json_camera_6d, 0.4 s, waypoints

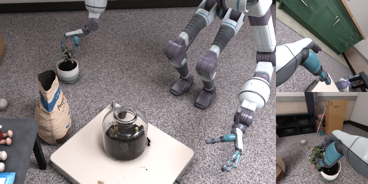R -473 -281 2022, -31 93 21, -93 -34 14, 45, tips 22 24 153, 30 88 154, 6 90 155. L 366 288 1388, -91 41 -8, -37 -71 59, 119, tips 21 14 152, 30 -130 154, 6 -130 154. Camera 1526, 4 -71 -70
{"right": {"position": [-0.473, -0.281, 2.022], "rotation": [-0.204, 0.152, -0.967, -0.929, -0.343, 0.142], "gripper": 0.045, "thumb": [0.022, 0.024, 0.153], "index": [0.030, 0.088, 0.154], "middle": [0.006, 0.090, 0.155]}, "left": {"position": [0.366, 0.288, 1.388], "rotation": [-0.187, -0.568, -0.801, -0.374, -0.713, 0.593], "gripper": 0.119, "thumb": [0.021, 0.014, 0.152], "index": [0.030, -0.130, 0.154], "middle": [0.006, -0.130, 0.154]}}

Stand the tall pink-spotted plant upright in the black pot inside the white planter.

{"right": {"position": [-0.506, -0.333, 2.063], "rotation": [-0.222, 0.150, -0.964, -0.922, -0.354, 0.157], "gripper": 0.030, "thumb": [0.022, 0.030, 0.152], "index": [0.030, 0.087, 0.153], "middle": [0.006, 0.086, 0.154]}, "left": {"position": [0.366, 0.288, 1.388], "rotation": [-0.186, -0.568, -0.802, -0.374, -0.713, 0.593], "gripper": 0.119, "thumb": [0.021, 0.013, 0.152], "index": [0.030, -0.130, 0.154], "middle": [0.006, -0.130, 0.154]}}
